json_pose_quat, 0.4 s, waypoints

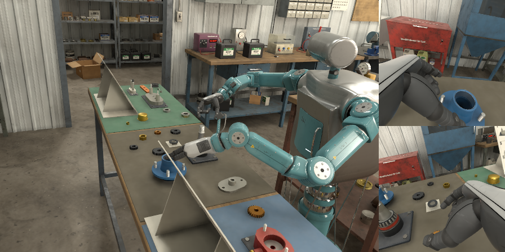R 563 -177 113, 22 73 -64, 96 -29 0, 41, tips 15 8 125, 16 85 125, 6 44 75. L 738 199 123, 38 -67 -64, -87 -50 0, 73, tips 15 9 124, 19 -101 126, 5 -57 109. Base. Camera 891 1153 657, -17 -90 -40, -99 16 6
{"right": {"position": [0.563, -0.177, 0.113], "rotation": [0.252, -0.728, -0.540, -0.340], "gripper": 0.041, "thumb": [0.015, 0.008, 0.125], "index": [0.016, 0.085, 0.125], "middle": [0.006, 0.044, 0.075]}, "left": {"position": [0.738, 0.199, 0.123], "rotation": [0.213, 0.784, -0.453, 0.366], "gripper": 0.073, "thumb": [0.015, 0.009, 0.124], "index": [0.019, -0.101, 0.126], "middle": [0.005, -0.057, 0.109]}, "base": [0.000, 0.000, 0.000]}

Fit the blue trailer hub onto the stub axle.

{"right": {"gripper": 0.042, "middle": [0.006, 0.044, 0.074]}, "left": {"gripper": 0.096, "thumb": [0.015, 0.012, 0.123], "index": [0.020, -0.105, 0.124], "middle": [0.004, -0.106, 0.125]}}
